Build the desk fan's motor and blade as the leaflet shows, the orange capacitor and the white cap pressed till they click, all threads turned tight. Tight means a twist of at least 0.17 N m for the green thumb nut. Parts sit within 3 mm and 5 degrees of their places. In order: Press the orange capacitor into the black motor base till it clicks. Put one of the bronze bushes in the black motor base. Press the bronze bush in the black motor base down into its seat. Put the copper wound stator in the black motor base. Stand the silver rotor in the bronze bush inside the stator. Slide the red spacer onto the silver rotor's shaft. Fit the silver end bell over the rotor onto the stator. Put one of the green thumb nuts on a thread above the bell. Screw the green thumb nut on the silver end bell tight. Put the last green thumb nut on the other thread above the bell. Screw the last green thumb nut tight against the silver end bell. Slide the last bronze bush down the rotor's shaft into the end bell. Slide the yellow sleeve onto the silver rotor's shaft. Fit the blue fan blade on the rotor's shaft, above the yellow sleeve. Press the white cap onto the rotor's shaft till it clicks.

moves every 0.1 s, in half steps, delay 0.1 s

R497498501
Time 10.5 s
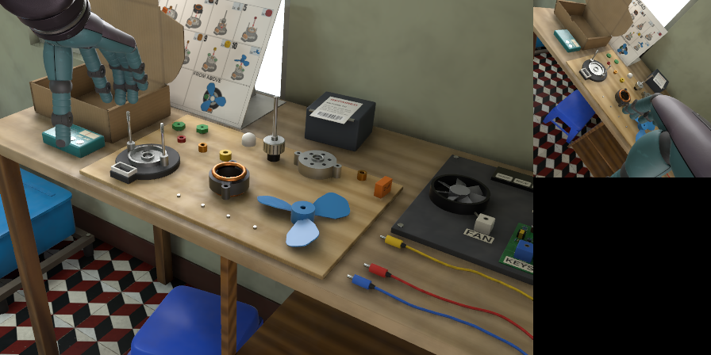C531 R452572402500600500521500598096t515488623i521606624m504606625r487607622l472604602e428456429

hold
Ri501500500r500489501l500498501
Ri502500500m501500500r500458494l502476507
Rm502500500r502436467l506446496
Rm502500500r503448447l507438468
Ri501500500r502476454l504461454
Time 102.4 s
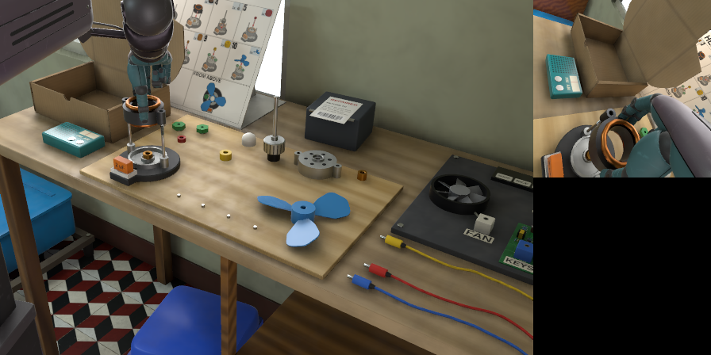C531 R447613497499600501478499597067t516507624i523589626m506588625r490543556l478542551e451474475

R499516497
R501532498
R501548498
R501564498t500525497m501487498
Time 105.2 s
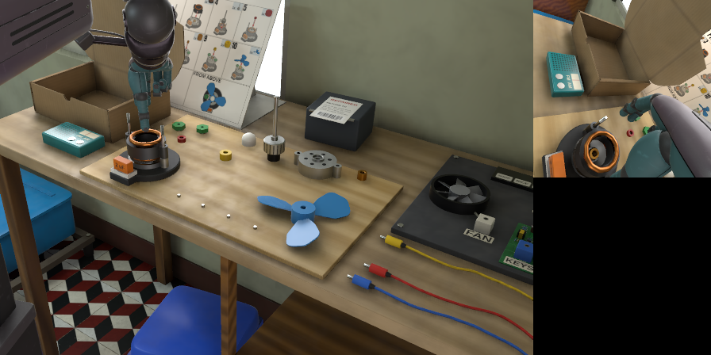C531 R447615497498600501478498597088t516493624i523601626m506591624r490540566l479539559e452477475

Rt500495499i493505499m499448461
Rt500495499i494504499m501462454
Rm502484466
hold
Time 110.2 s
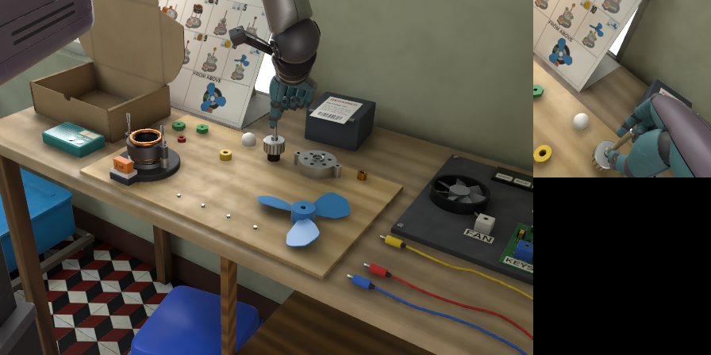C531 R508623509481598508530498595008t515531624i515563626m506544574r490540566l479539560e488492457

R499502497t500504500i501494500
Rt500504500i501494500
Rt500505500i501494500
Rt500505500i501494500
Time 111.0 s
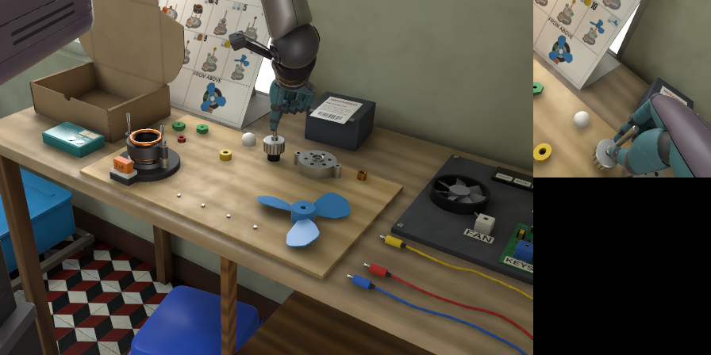C531 R508624508481598508530498595000t515536625i516555626m506544574r490540565l479539559e488492457

Ri501491497m500500497r500500497l501501497
Rm500500497r500500497
Rm500500497l500500498
R498496499m500500497r500500497l500500498
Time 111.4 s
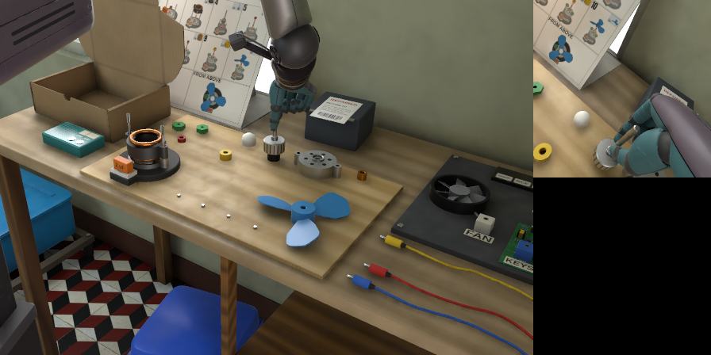C531 R508624508481598508530498595000t515537624i516555626m506544569r490540561l479540555e488492457

R498484499
R498472499m500500497r500501497l500501498
R498460499
R495456497m500500497l500501498
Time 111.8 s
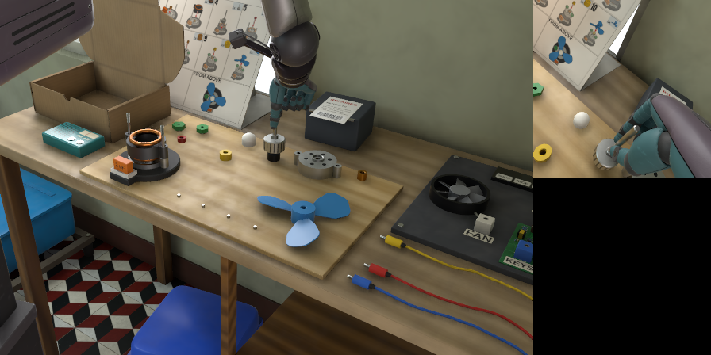C531 R508621508481598508530498595000t515537624i516555626m506544566r490541558l479540553e488489457

R486452496
R472456494m500501498r499501499l500501499
R451456491
R435458487
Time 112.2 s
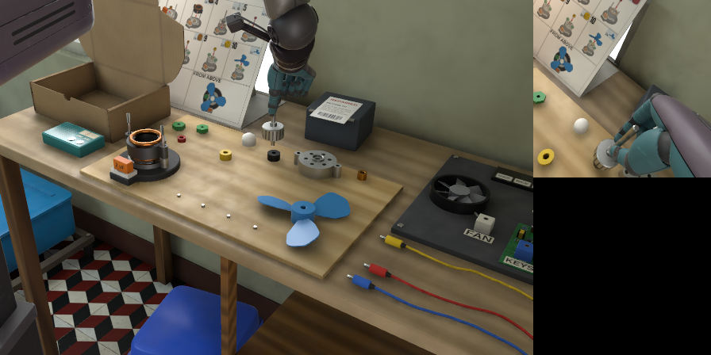C531 R505613508481598508530498595000t515537624i516555626m506545564r490542557l478541552e486482456

R419458484
R407460481
R401464480
R397466479
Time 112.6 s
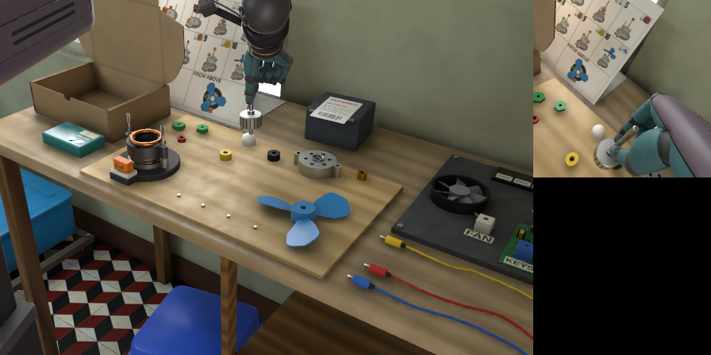C531 R492608506481598508530498595000t515537624i516555626m506545564r490542557l478541552e478473459

R395466480e435460527
R395468480e429462529
R395470480e427466528
R397472479e426470525
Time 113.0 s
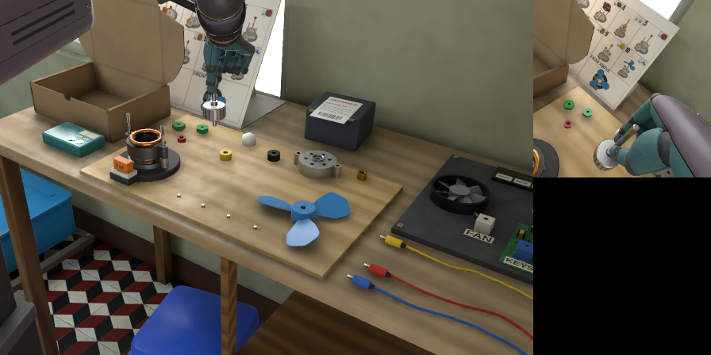C531 R472602502481598508530498595000t515537624i516555626m506545564r490542557l478541552e467466464

R399478479
R404484479
R414494482
R425504485
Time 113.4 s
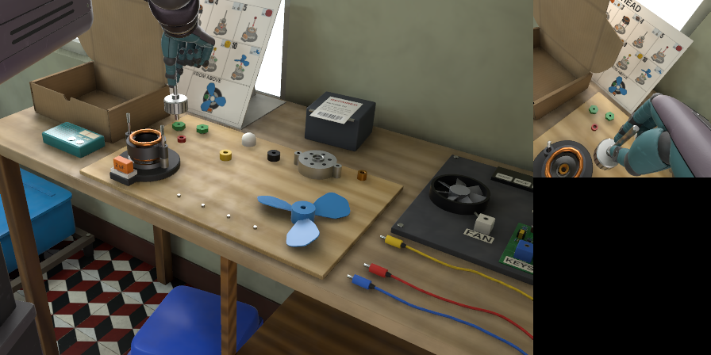C531 R456599499481598508530498595000t515537624i516555626m506545564r490542557l478541552e455462468

R442514488
R459524490
R477536492
R489542495
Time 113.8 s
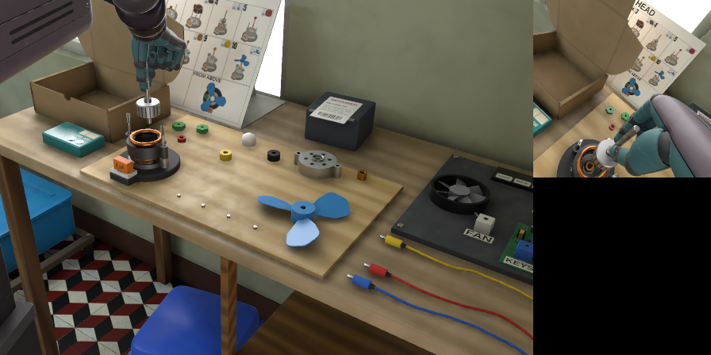C531 R448603498481598508530498595000t515537624i516555626m506545564r490542557l478541552e449466472

R496542498
R499534497
R501520498
hold
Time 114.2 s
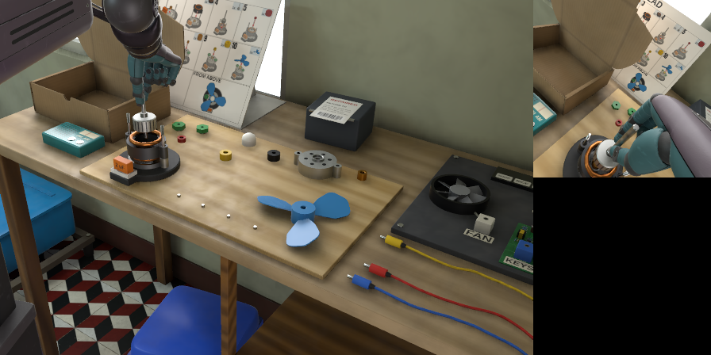C531 R447609498481598508530498595000t515537624i516555626m506545564r490542557l478541552e450473475

hold
R501498498
hold
hold
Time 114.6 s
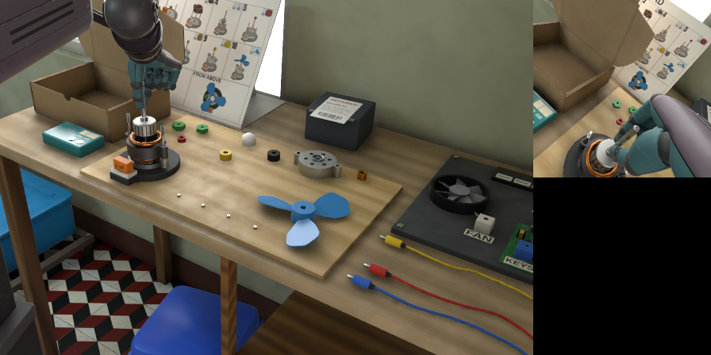C531 R447610498481598508530498595000t515537624i516555626m506545564r490542557l478541552e450474475

hold
hold
R503498499
hold
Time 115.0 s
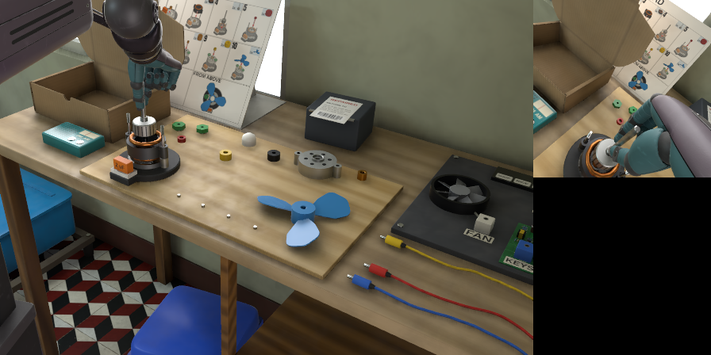C531 R447610498481598508530498595000t515537624i516555626m506545564r490542557l478541552e450474475

hold
hold
hold
R500502496
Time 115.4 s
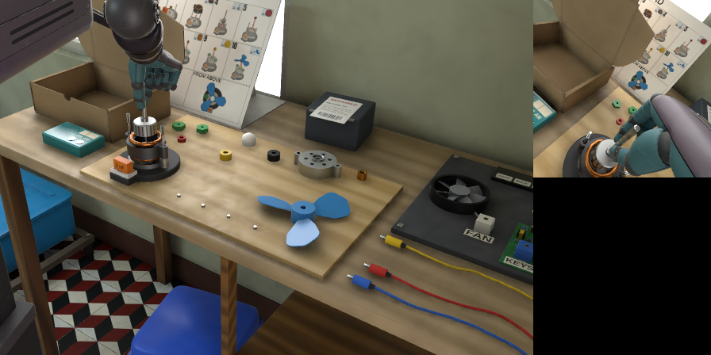C531 R447610498481598508530498595000t515537624i516555626m506545564r490542557l478541552e450474475

R500510496
R500516496
R499518497
R499522497
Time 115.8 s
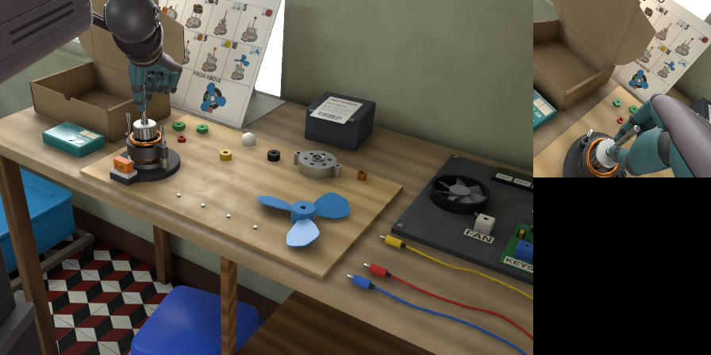C531 R447613497481598508530498595000t515537624i516555626m506545564r490542557l478541552e450476476

R501524498
R501524498
R501524498499500502500
R501520498
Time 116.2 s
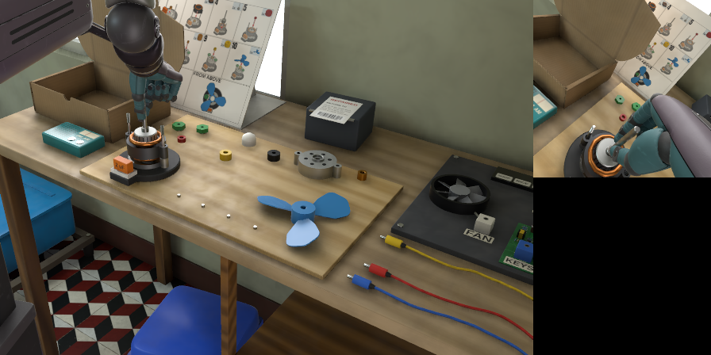C531 R447617497481598508530498595000t515537624i516555626m506545564r490542557l478541552e451481477

R503518499
hold
R501504498
Rt502509497r500501499
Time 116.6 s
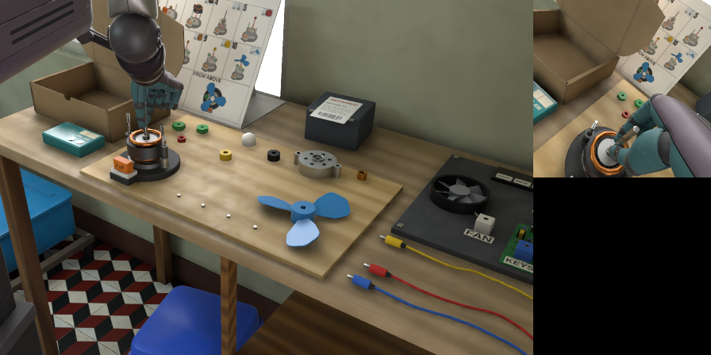C531 R448620498480598507530499595000t515537624i516555626m506545564r490542557l478541552e452484478

hold
hold
R501500498t502507498i501494498
Rt501496501i500509502m500495508r500500501
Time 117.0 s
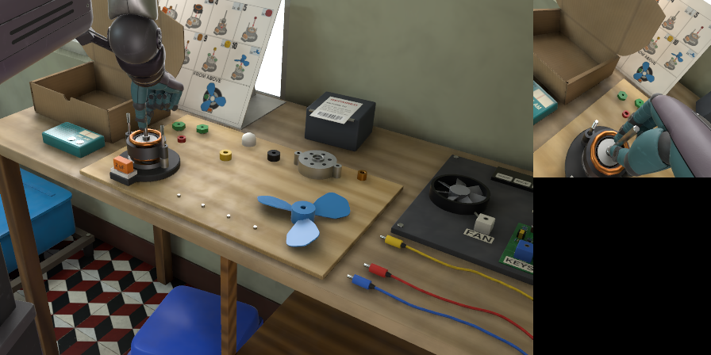C531 R447620498480598507530499595000t515537624i516555626m506545564r490542557l478542552e452484478

Rt500478503i501526503m499505538r500500502l501499501
Rt499465502i504540501m498533557r500499504l500500503
Rt500462499i505539498m499558550r500498507l500499504
Rt500473497i506525496m501551526l501498506
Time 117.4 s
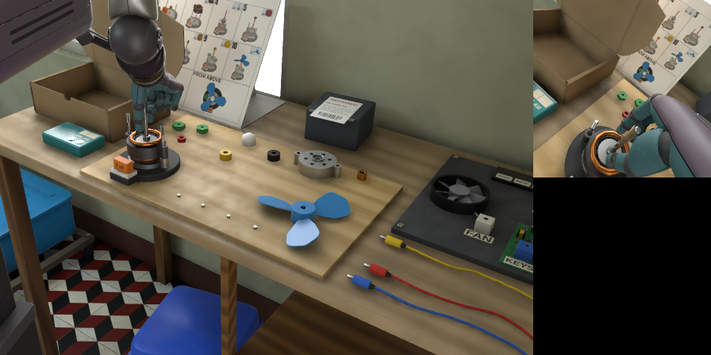C531 R448620498480598507530499595045t515512627i518586629m505557612r490542559l478541553e452484478

Rt500482496i504514496m501529505r500499505l501498505
Ri503506498m501516500r500500502
Rr500500502l500500502
Rr500500501
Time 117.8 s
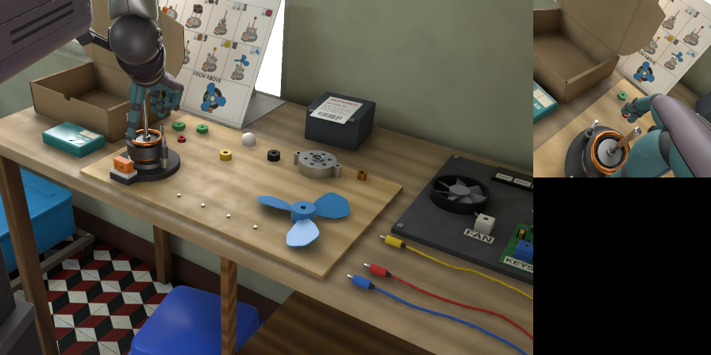C531 R448620498480598507530499595096t515489623i523605624m506602626r490540565l479539559e452484478

hold
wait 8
R501486498t500504501i500497501m500498500
R501472498t500516501i500484501m500488500
R500448500t500516501
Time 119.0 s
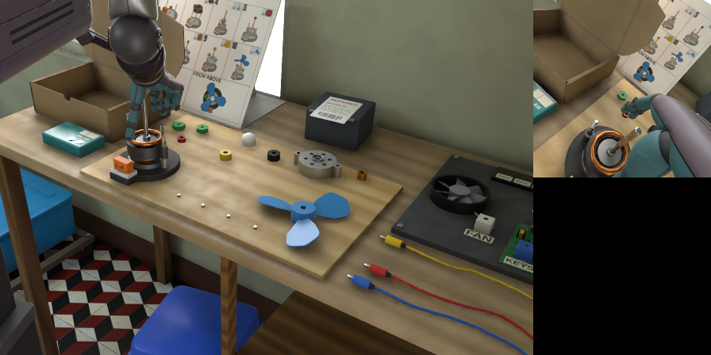C531 R448618498480598507530499595094t515493624i524601625m506603626r490540566l478539560e452482477

R501426503t500513500i500488500m500489500
R505408509t500511500i500489500m500488500
R510402516t500514500i500487500m500488500
R516414532498494495500t500513500i500488500m500488500
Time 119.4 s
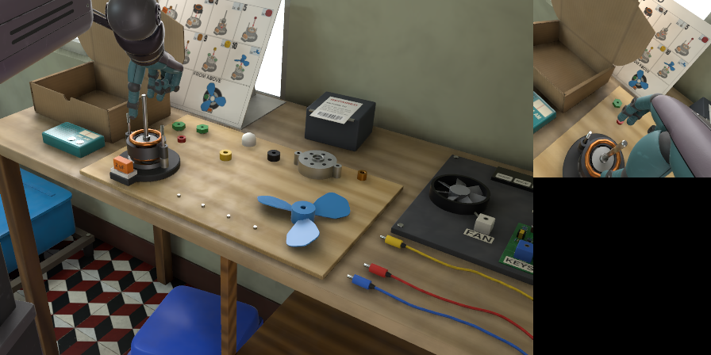C531 R448605499480598508530499595059t515511624i524583625m506586626r490540566l478539560e451468472

R522434548497488488500t500505500i500495500m500488500
R529472571496482480500t500502500i500495500m500495500
R537508586498478477500t500502500i500497500m500495500e475514515
R537546590497474474500t500499500i500499500m500499500e477554536
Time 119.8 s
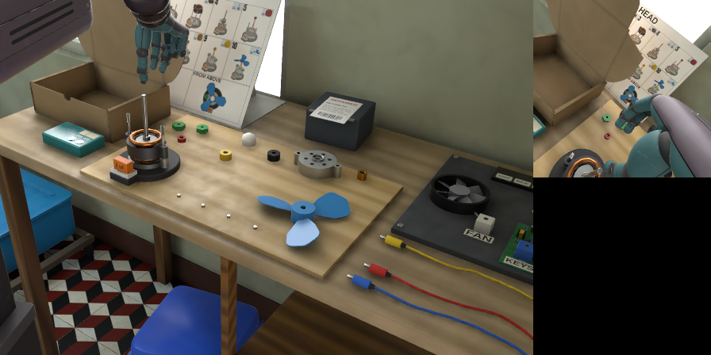C531 R452597508487599505523498597044t515517624i524576625m506577626r490540566l478539560e447461469

R535572580497476474500t500505499i500498499m500496499r500500498l500500499e476578546
R526586563498482481500t500499500i500499500m500499500r500500499l501500500e485592546
R520594542t500504500i500497500m500498500l501500499e494602541
R512600526t500499500i500501500m501500500r500500501l501500500
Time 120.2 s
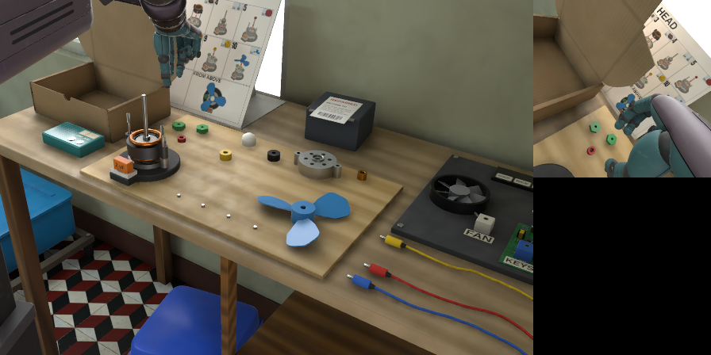C531 R458609521499600501510499599040t515519624i524573625m506574625r490540565l479539559e445475477

R508602515t500501500i500501500
R505600509i500501500
R503592504
R502574501
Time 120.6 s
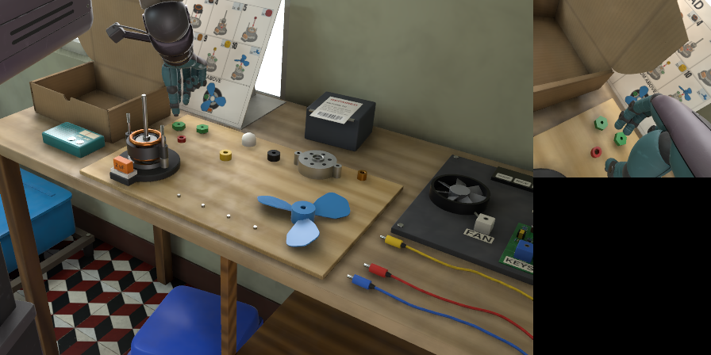C531 R460629524500600502509498600039t515520624i524574625m507574625r490540566l479539559e446492481

R501550498
R501526498
hold
R501502498
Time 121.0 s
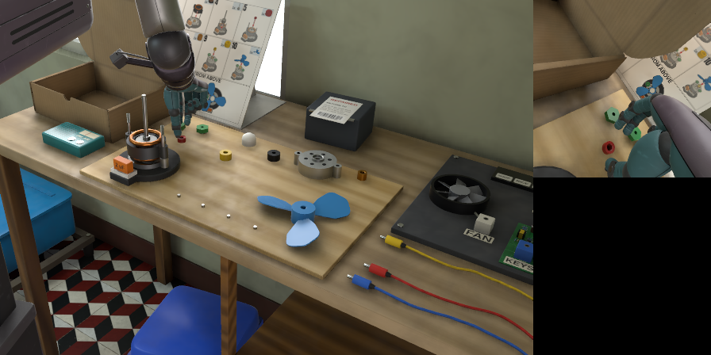C531 R460635524500600502509498600039t515520624i524574625m507574625r490540566l479539559e446499482

hold
hold
R500510500t500505500i500496500m500495500
R502522501
R500530500i500496500
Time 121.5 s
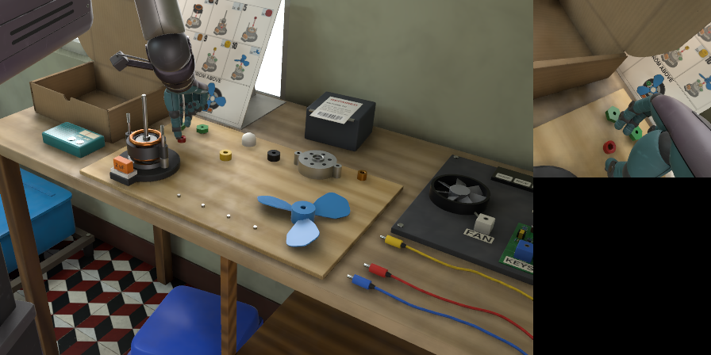C531 R460636525500600502509498600035t515522624i524572625m507572625r490540566l479539559e446500482

R501526498t500504500i500496500m500495500
R501516498t500504500i500496500m500495500
Ri500496500
Rt500504500i500496500m500495500
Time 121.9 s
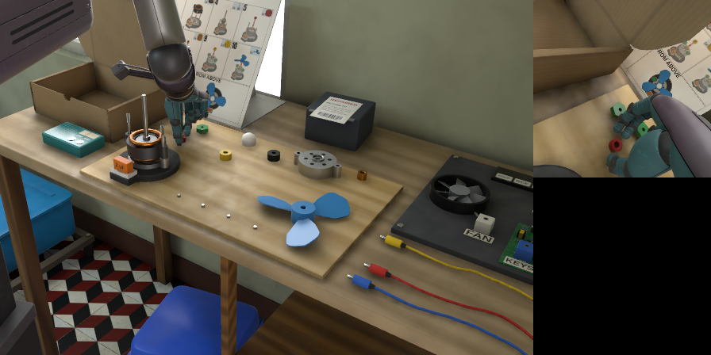C531 R460641525500600502509498600024t515527624i524566625m507565625r490540566l479539559e446504482

Rt500504500i500496500m500495500
Rt500505500i500496500m500495500
Rt500506500i500495500m500495500
Rt500507499i500495500m500495500
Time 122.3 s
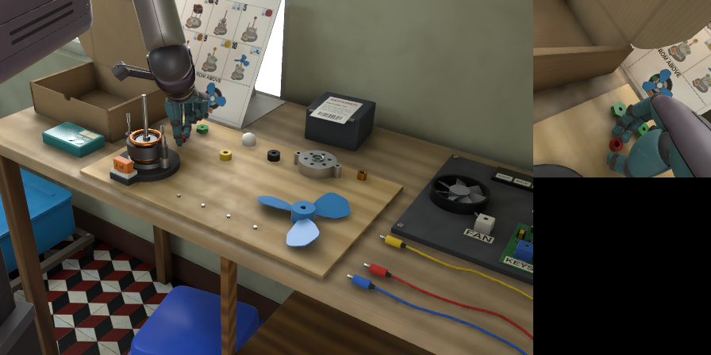C531 R460641525500600502509498600018t515528625i524562625m507560625r490540566l479539559e446504482

Rt500508499i500495500m500495500
Rt500508499i500495500m500495500
Rt500504499i500499500m499499500
Rt500509497i499498498m499498498r500500499l500500499
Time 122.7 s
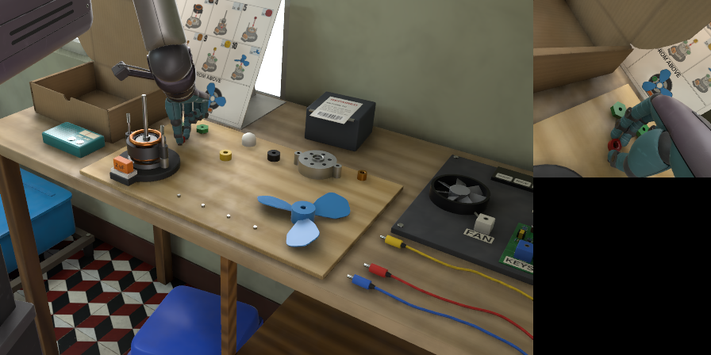C531 R460640525500600502509498600012t515530625i524558626m506556626r490540566l479539559e447504482

Rt501513496i499496498m499496497r500500497l500500497
R501496498t501514496
R501484498i499495498r500500497
R499464497i498494498m500495498r500500497l501501498
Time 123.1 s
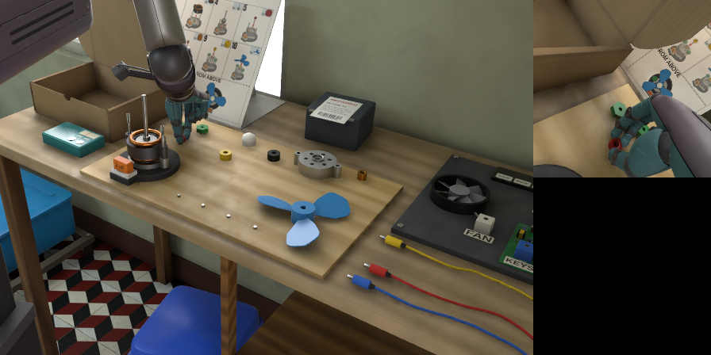C531 R460640525500600502509498600009t516533624i524559625m506556625r490540563l479539557e447503482

R498438495t500511497l501501498
R495418487r500500497l501501498
R490406478r500500497l500500498
R484402464500498500500
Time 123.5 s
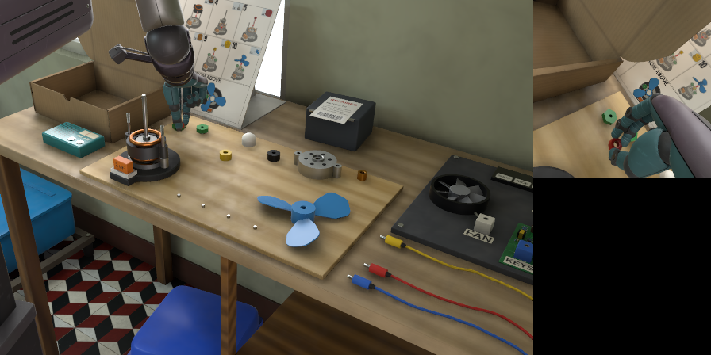C531 R459628523500600502510498600009t515533624i523559625m506556625r490540560l479540554e446491481

R479402450499494502500r500501497l500500498
R473402435499492502500e483398475
R468404426499490502500e480402471
R466408418500490500500r500501499l500501499e480406467
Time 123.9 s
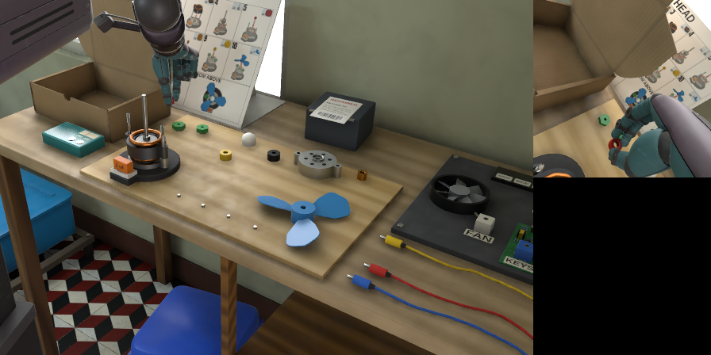C531 R455611514500600502506498600009t515533624i523559625m506556625r490541557l479540552e443474477

R464412417500488500500e485410462
R467432423500490500500
R473462435r499501499l500501499
R480492453
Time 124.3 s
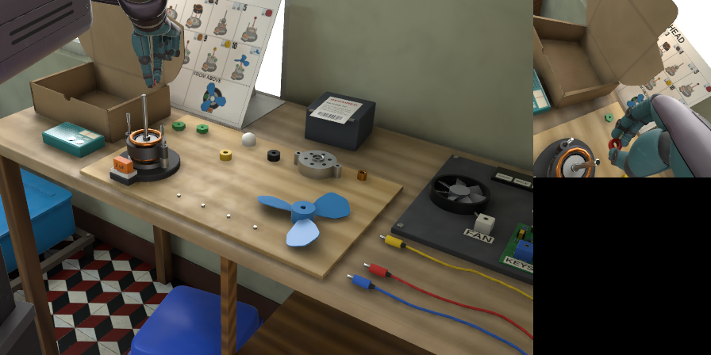C531 R449599501500600503500497600009t515533624i523559625m506556625r490542556l478541551e440462472

R489512473
R494518489
hold
R501506498500498500500
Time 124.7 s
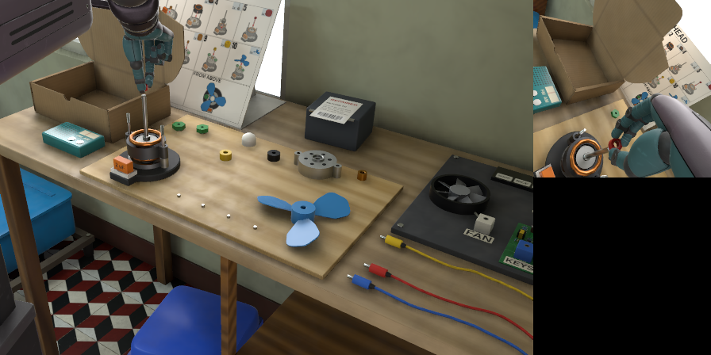C531 R448602498500600502500498600009t515533624i523559625m506556625r490542556l478542551e439464473

hold
hold
hold
R503500495505500504500
R504500491507500508500
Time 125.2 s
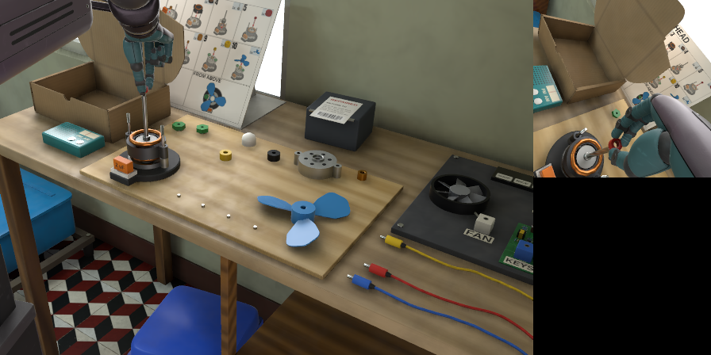C531 R448602498500600503499497600009t515533624i523559625m506556625r490542556l478542551e440464473

R504500491507500508500
R503500493
R500502496t499511497i499493498r500501500
R499508497
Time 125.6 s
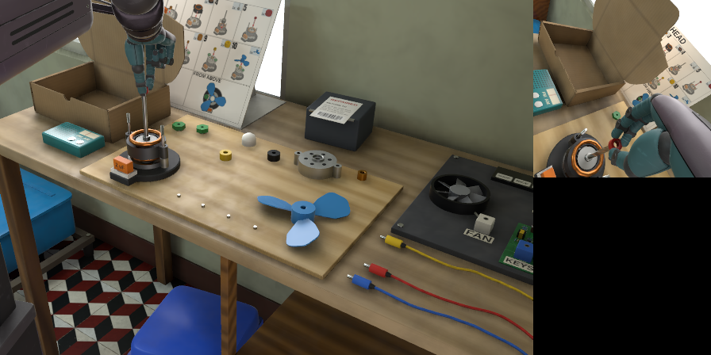C531 R448602497496600506499494600009t515533624i523559625m506556625r490542556l478542551e443466473

R501512498
R501518498
R501526498
R501538498
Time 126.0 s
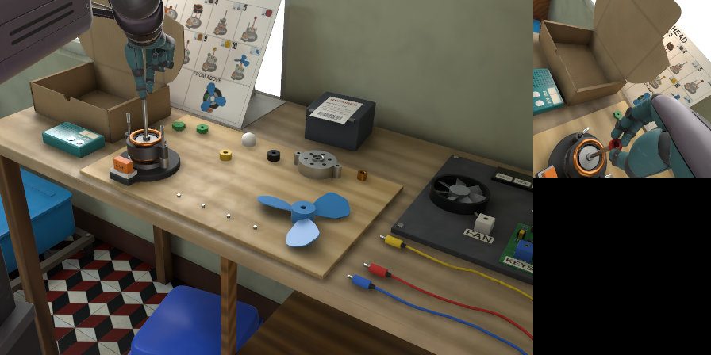C531 R448605497496600506499494600009t514533624i523558625m506556625r490543556l478542551e444469474

R500560500
R500576500
R498580499
R498572499
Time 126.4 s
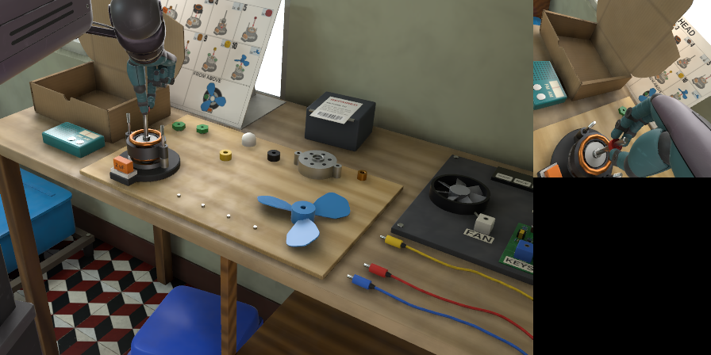C531 R448615497496600506499494600009t514533624i523558625m506556625r490543556l478542551e445480479

R498552499
R501534498
R501518498
hold
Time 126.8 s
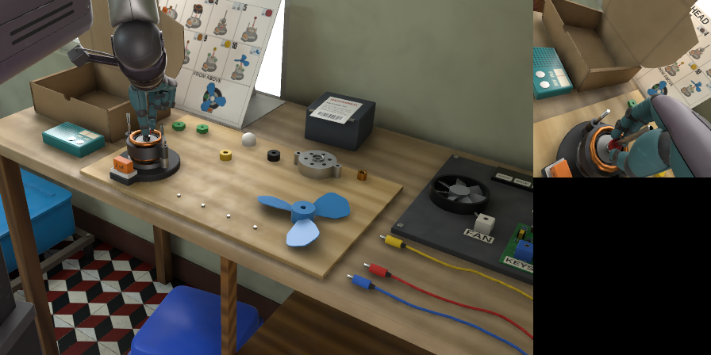C531 R448624497496600506499494600009t514533624i523558625m506556625r490543556l478542551e445488480

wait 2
Rt501506499i500497499m500498499
R501498498t501500500i500499500m500499500
Rt500498500i500502500m500502500
Rt500496500i500505500m500504500
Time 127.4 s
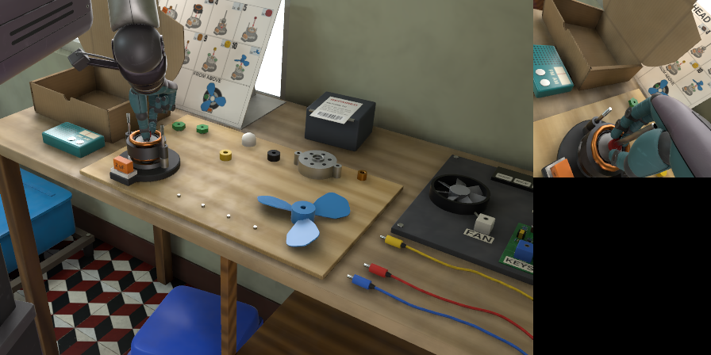C531 R448624497496600506499494600012t515531625i524559626m506556625r490543556l478542551e445488480

Rt500491500i500511500m500514500r500499502l500499501
Rt500479500i500523500m500525500r500497503l501497503
Rt500471500i500530500m500528501r500498506l500499504
Rt501462498i499531500m500534500r500499504l500499503
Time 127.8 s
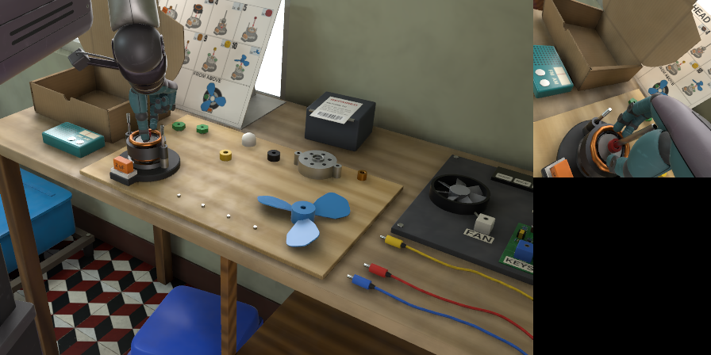C531 R448624498496600506499494600050t515516625i524581626m506579626r490540559l478540553e445488480

Rt501468496l501499506
Rt500487498r500501504
Rt500499500i500504499
Rt500504502r500500502
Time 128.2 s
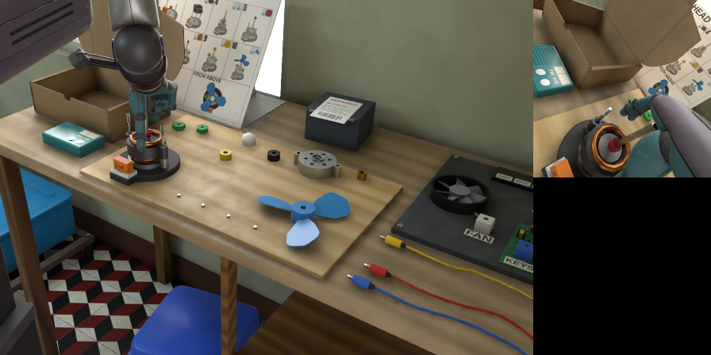C531 R448624497496600506499494600096t515488623i523602625m506603626r490541564l479539559e445488480

R501492498t500503501r500500502
R502482496r500499501
R519474498
R549472499
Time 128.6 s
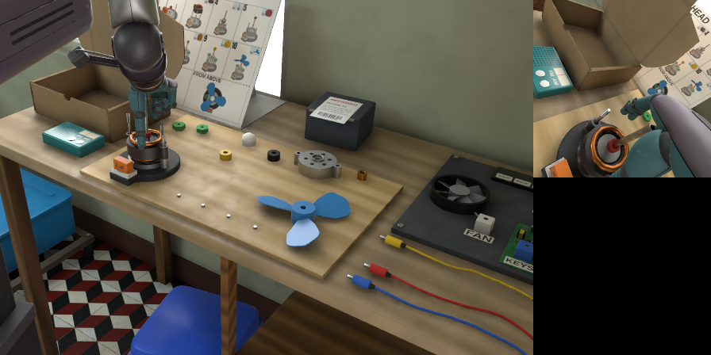C531 R448622497496600506499494600096t515491624i523603625m506603625r490540565l479539559e446486480

R581476500r500500501
R604484500500502500500e561488478
R619494500498502499500
R626502499496502498500
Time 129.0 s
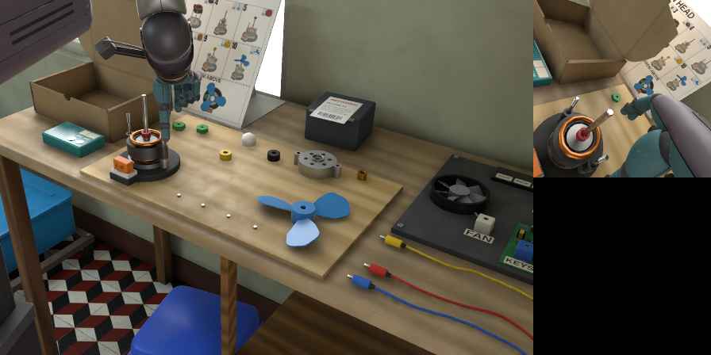C531 R464619498496600505500495600096t515491624i523603625m506603625r490540566l479539559e455483476

R632506500497502496500
R633510498
R633512498499502497500
R633512498
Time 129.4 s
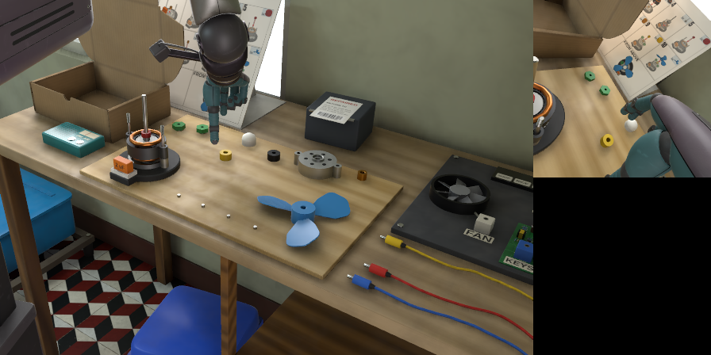C531 R489621498498600504501496600096t515491624i523603625m506603625r490540566l479539559e468486471

R634512501499502497500e557534472
R633514498497502496500
R628516500497502496500
R624520498497502496500
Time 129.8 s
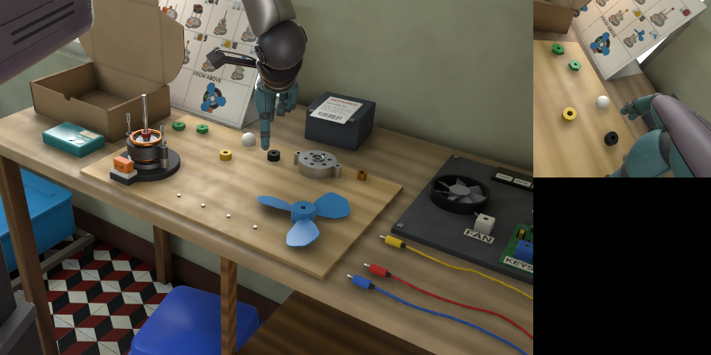C531 R509623498499600503501497600096t515491624i523603625m506603625r490540566l479539559e478492466

R613526500
R599534500
R573538499
R543538498
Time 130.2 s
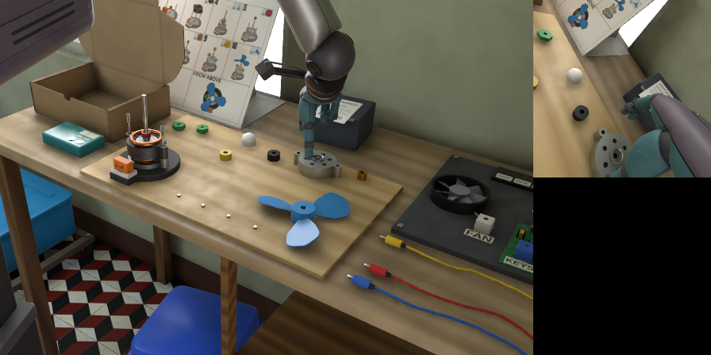C531 R528630498500600502502498600096t515491624i523603625m506603625r490540566l479539559e485503461

R516530499
hold
hold
hold
